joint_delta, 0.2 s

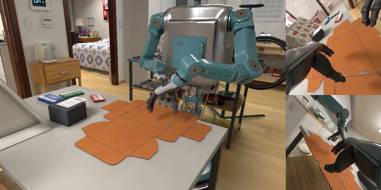R joints -5 28 -45 128 -16 -37 29, 344 -24 62, 41 30 -86, 70 50 51, 52, tips 15 14 124, 21 80 125, 4 80 125. L joints 47 22 -43 85 59 -71 -29, 516 82 68, -2 2 -100, -40 92 2, 89, tips 15 5 124, 21 -99 126, 4 -98 125. Torso joints 331. Base. Camera 1199 476 415, -76 -56 -34, -60 80 1

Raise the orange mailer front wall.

R486482494485477511498501t500500500i500500500m500501500 L507469484455526513423507t500506499i500495499m500493500 B500500500
